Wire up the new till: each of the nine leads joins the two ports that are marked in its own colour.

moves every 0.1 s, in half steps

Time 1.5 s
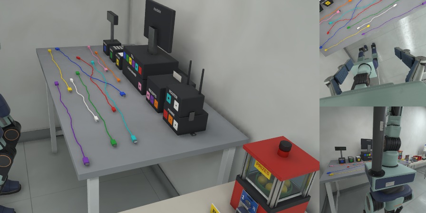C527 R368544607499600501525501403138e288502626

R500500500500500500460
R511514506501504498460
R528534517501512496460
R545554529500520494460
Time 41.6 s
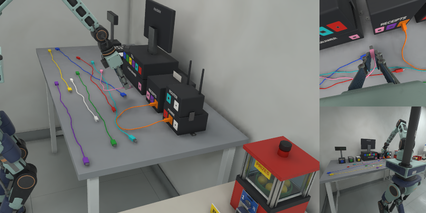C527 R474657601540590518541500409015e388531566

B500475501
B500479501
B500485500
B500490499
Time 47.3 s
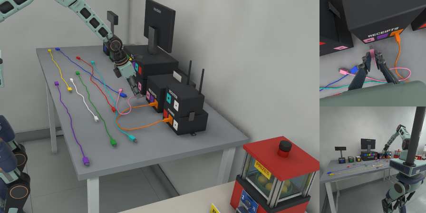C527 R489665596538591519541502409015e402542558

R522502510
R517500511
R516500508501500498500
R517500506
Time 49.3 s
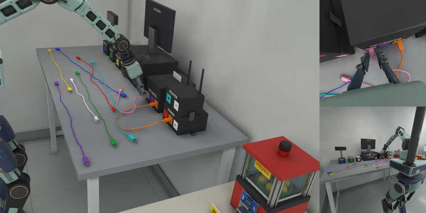C527 R495665599537591520541503409026e405547560

hold
R494488498
R486466493500498500500
R475456497498490499500
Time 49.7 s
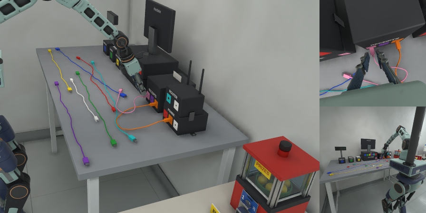C527 R493660598537591520543502410026e403544559

R465468513498476499500
R463484525500466500500e489496455
R466496528500464500500e497510454
R468500529500462500500e501514462
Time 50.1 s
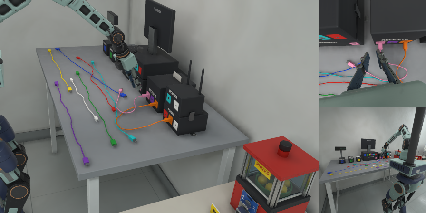C527 R485656603532591528564501423026e400542551

R467502533500462500500e503518467
R467502531500462500500
R467502531500462500500
R469502531500462500500
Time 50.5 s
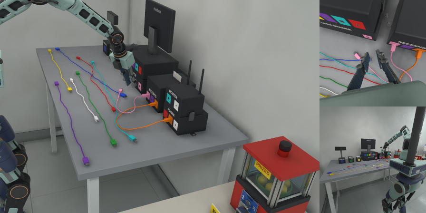C527 R478657610523591536583501445026e400545545

R469502531500462500500
R467502531500462500500
R467502531500464500500
R467502531500464500500
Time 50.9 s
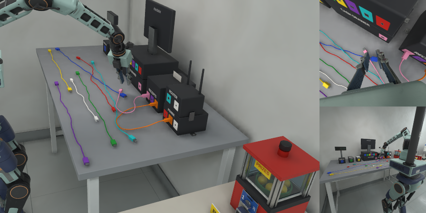C527 R471657617512591541596500471026e402550541

R468504529502464501500
R474512525502470501500
R484522515500480500500
R490526509501488498500
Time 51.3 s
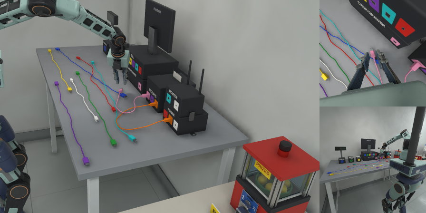C527 R466660622504590543600500491026e404555541

R497520503
R500510500500500500500
hold
hold
hold
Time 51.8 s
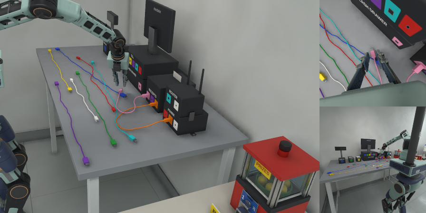C527 R466662622504590543600500491026e405557541

R498516499497500497500
R497530501495500492500
R497534503493500491500
R496530501493498491500
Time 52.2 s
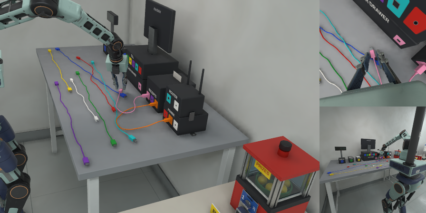C527 R465668622508591540600495492026e406556544

R498522499
R500514500499500497500
R500508500
hold
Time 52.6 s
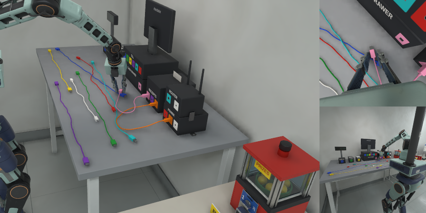C527 R465671622510592538599492492026e406556545

hold
R500502500500500500474
hold
hold
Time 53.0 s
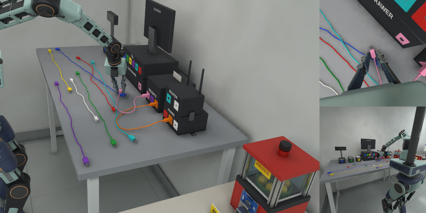C527 R465671622510592538599492492018e406556545

hold
hold
hold
R502484501
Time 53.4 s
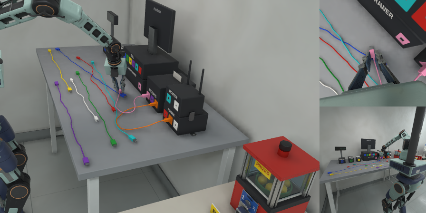C527 R465671622510592538599492492015e406556545

R502458501
R501442498499508502500
R499444496501520503500
R501460496504528501500
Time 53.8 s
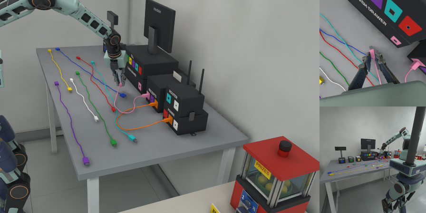C527 R465661622513592538599493485015e402548546

R501482496504534501500
R502496494503536503500
R504498495504534501500
R504498495504536501500
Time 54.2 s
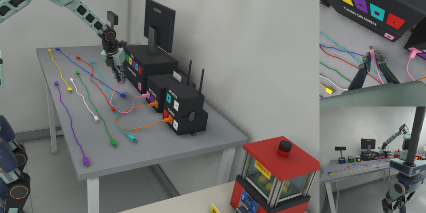C527 R466658621521591536591495459015e399540550

R501498496504536501500
R502496494502536501500
R502496494502536501500
R502498494504536499500
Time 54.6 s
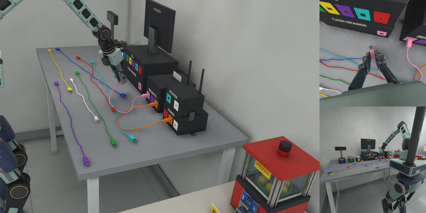C527 R466658619530590531577497436015e395533560

R502498494504536499500
R502498494502536501500
R501498496502536501500
R507506498503534499500
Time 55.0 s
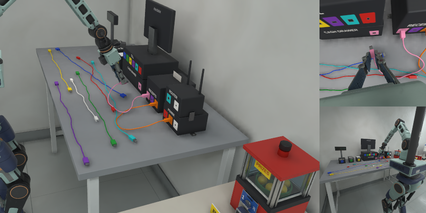C527 R467658618537590524556499417015e391528572

R515518501503532499500
R523526506503524499500
R530530511
R528526510
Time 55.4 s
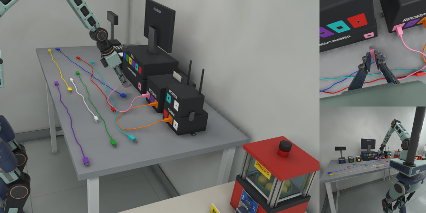C527 R471663619541589519541500409015e392532583

R521514508
R511502506
R505498504
hold
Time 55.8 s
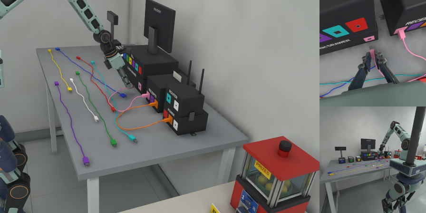C527 R475664620542589519541500409015e395534584

R502500501
hold
hold
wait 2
R511500504496502505500
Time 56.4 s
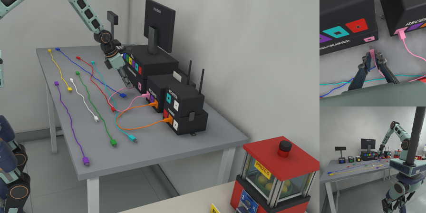C527 R475664621542589519541500409015e395534584

R523500508494504511500
R526500511
R523500508499502502500
R518498509
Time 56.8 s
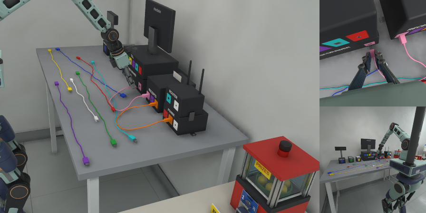C527 R480664622537592515539499408015e398538585

R516500508501500498500
R516500508
R517500506501500498500e508510495
R515500505
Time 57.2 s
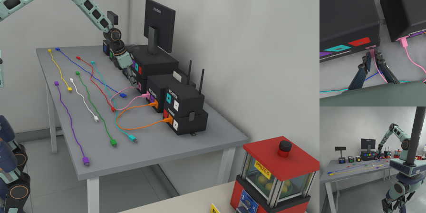C527 R482664624538591515539499408015e399540585

R511500504
R509500503501500496500
hold
hold
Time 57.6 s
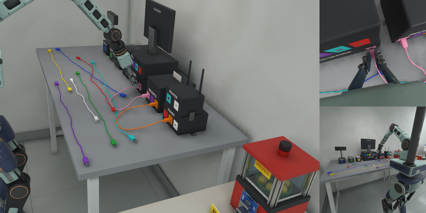C527 R483664624538591515539499408015e399540585

R519500507
R527500512502500494500
hold
R524500509505500493500
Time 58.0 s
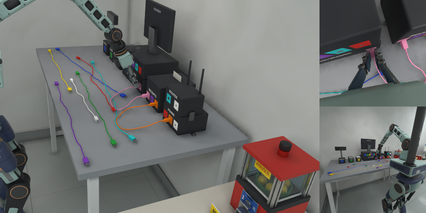C527 R484664625538591515539499408015e400541585

R508500503503500497500
R498500499500500500500
R496500499499500502500
hold
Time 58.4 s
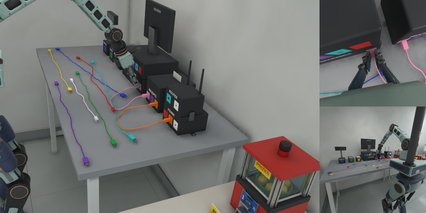C527 R484664625538591516539499408015e400541585

hold
R497500497499500502517
hold
hold
R496500499
